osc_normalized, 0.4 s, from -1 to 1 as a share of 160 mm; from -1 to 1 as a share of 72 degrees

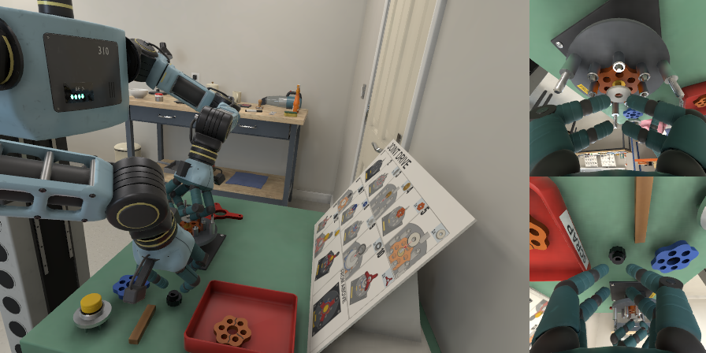R 425 -190 52, -3 47 -88, -100 -7 0, 22, tips 19 -19 131, 19 19 131, -19 19 131, -19 -19 131. L 357 -58 76, -16 -43 -89, 92 -38 2, 17, tips 19 17 109, 19 -16 109, -19 -13 108, -19 13 108. Base. Camera 647 -584 403, -20 92 -34, 97 24 9

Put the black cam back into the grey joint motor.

[-0.005, -0.005, -0.074, 0.000, 0.000, 0.000, 0.62, 0.000, 0.000, 0.000, 0.000, 0.000, 0.000, 0.000, 0.000, 0.000, 0.000, 0.000, 0.000, -0.002, -0.003, -0.069, 0.016, -0.003, -0.001, 0.97, 0.000, 0.000, 0.000, 0.000, 0.000, 0.000, 0.000, 0.000, 0.000, 0.000, 0.000, 0.000, 0.000, 0.000, 0.000]
